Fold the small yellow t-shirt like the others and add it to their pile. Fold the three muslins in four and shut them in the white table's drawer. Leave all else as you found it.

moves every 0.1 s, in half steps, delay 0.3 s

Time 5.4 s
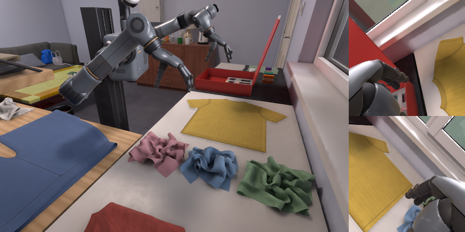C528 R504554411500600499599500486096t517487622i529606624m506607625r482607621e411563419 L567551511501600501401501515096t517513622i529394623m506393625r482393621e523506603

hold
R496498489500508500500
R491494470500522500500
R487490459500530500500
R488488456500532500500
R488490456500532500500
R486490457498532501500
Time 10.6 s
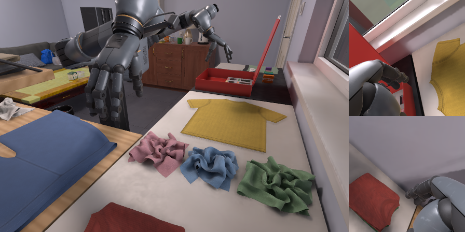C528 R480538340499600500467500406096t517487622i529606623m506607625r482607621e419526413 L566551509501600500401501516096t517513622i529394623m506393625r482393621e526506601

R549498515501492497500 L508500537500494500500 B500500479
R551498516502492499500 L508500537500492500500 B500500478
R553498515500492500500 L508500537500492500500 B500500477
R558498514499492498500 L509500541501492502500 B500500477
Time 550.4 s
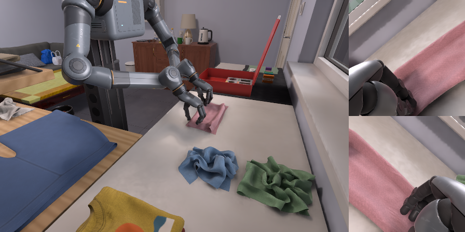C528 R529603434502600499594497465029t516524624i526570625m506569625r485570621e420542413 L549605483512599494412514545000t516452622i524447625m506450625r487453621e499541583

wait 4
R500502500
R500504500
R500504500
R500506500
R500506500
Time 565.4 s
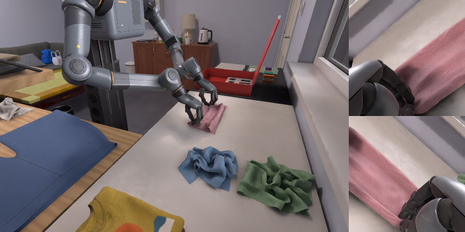C528 R528604434503600499594497465000t516545621i524557624m506557623r487554621e420542414 L551605483502600499411502545001t518457618i525442622m506437622r486437621e503539580

Lt499505502i500497501
L501508502t499505502i500497502
L501508502t499505501i500496501m500499501r500499500
Lt499508502i500495502m500497502r500495500
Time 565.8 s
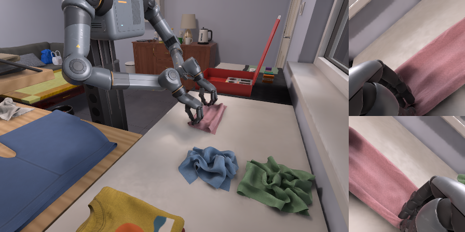C528 R528604434503600499594497465000t516545621i524557624m506557623r487554621e420542414 L551605483502600499411503545007t518463621i525441623m506438623r486440621e503539580

L499508503t499509502i501493501m500496501r499493500
Lt499509502
L501508502t500509502i501494501m500496501
Lt499508502i500498501m500498501r500501500
L498508501t499508502i500499501r500501500
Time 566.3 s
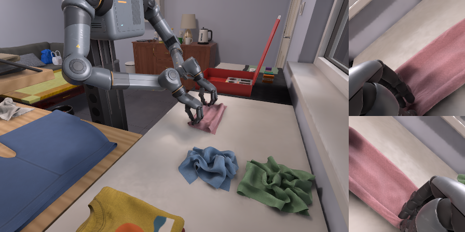C528 R528604434503600499594497465000t516545621i524557624m506557623r487554621e420542414 L551605483502600499411503545014t517467622i525437624m506436624r486436621e503539580

L497508502t499503501i500501500m500501500r500502500
Lt500497499i500503499r500505500
Lt501486496i499508498m500504499
L499506503t502479493i499512497m500506498
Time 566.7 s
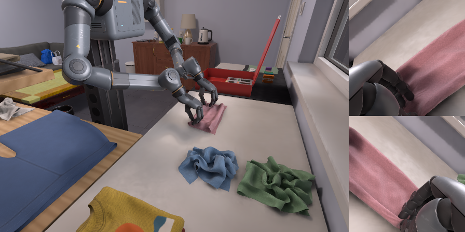C528 R528604434503600499594497465000t516545621i524557624m506557623r487554621e420542414 L551605483502600499411503545019t517470623i525434625m506434625r486435621e503539580

Lt503477491i499512496m500507498
Lt503481491i499512495m500507497r500502500
L500506500t502486494i499510496m500505499
Lt502494498i499507498m500502500r500502500
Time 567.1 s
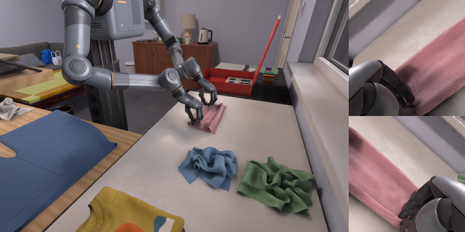C528 R528604434503600499594497465000t516545621i524557624m506557623r487554621e420542414 L551605483502600499411502545000t518456620i525442623m506439623r486440621e503539580

Lt501500501i500504499r500502500
Lt501503502i500502500m500499501r500502500
L501506502t500516506i500497502m500497503r500498500
L501508502i500496502
